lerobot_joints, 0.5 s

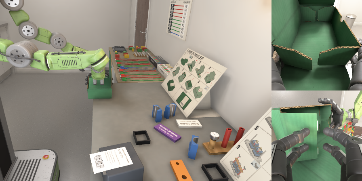R joints 7 -5 74 27 95 -123 -48, 542 -58 971, 0 78 -62, 0 62 78, 25, tips 18 -20 146, 18 21 146, -18 20 146, -18 -25 146. L joints 17 19 36 14 108 -122 16, 548 98 881, 0 -95 -32, -100 0 0, 126, tips 18 80 144, 18 -82 142, -18 -81 143, -18 80 143. Torso joints 743. Base. Camera 539 -1066 1353, 20 89 -41, 98 -18 7
{"right_j1.pos": 7.2, "right_j2.pos": -4.8, "right_j3.pos": 73.7, "right_j4.pos": 26.8, "right_j5.pos": 94.6, "right_j6.pos": -122.8, "right_j7.pos": -47.8, "right_grip.pos": 20, "right_thumb_x.pos": 18.4, "right_thumb_y.pos": -20.3, "right_thumb_z.pos": 146.5, "right_index_x.pos": 18.4, "right_index_y.pos": 20.6, "right_index_z.pos": 146.2, "right_middle_x.pos": -18.4, "right_middle_y.pos": 20.3, "right_middle_z.pos": 146.4, "right_ring_x.pos": -18.4, "right_ring_y.pos": -25.4, "right_ring_z.pos": 146.3, "left_j1.pos": 16.6, "left_j2.pos": 19.3, "left_j3.pos": 36.2, "left_j4.pos": 13.7, "left_j5.pos": 108.4, "left_j6.pos": -121.6, "left_j7.pos": 16.3, "left_grip.pos": 100, "left_thumb_x.pos": 18.5, "left_thumb_y.pos": 79.6, "left_thumb_z.pos": 143.6, "left_index_x.pos": 18.4, "left_index_y.pos": -81.6, "left_index_z.pos": 142.3, "left_middle_x.pos": -18.4, "left_middle_y.pos": -80.9, "left_middle_z.pos": 143.1, "left_ring_x.pos": -18.4, "left_ring_y.pos": 80.5, "left_ring_z.pos": 143.0, "t1.pos": 742.8, "forward.pos": 0.0, "left.pos": 0.0, "turn_left.pos": 0.0}

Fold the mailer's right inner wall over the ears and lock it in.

{"right_j1.pos": 9.1, "right_j2.pos": -3.7, "right_j3.pos": 71.1, "right_j4.pos": 27.7, "right_j5.pos": 86.4, "right_j6.pos": -124.2, "right_j7.pos": -50.1, "right_grip.pos": 15, "right_thumb_x.pos": 18.4, "right_thumb_y.pos": -20.3, "right_thumb_z.pos": 146.3, "right_index_x.pos": 18.4, "right_index_y.pos": 19.5, "right_index_z.pos": 146.2, "right_middle_x.pos": -18.4, "right_middle_y.pos": 19.3, "right_middle_z.pos": 146.4, "right_ring_x.pos": -18.4, "right_ring_y.pos": -20.2, "right_ring_z.pos": 146.0, "left_j1.pos": 16.5, "left_j2.pos": 19.0, "left_j3.pos": 36.4, "left_j4.pos": 13.9, "left_j5.pos": 108.2, "left_j6.pos": -121.3, "left_j7.pos": 16.3, "left_grip.pos": 100, "left_thumb_x.pos": 19.3, "left_thumb_y.pos": 78.5, "left_thumb_z.pos": 143.8, "left_index_x.pos": 18.4, "left_index_y.pos": -78.6, "left_index_z.pos": 144.2, "left_middle_x.pos": -18.4, "left_middle_y.pos": -80.8, "left_middle_z.pos": 143.1, "left_ring_x.pos": -18.4, "left_ring_y.pos": 81.1, "left_ring_z.pos": 143.2, "t1.pos": 742.7, "forward.pos": 0.1, "left.pos": 0.1, "turn_left.pos": 0.0}
